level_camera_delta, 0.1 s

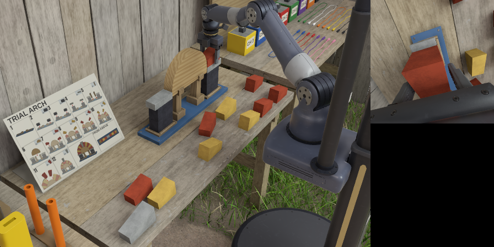R 120 1004 1879, 0 100 0, 80 0 -60, 66. Base. Camera 1197, 0 59 81, 100 -1 0

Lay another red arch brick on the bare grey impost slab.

R499496500 B500500500
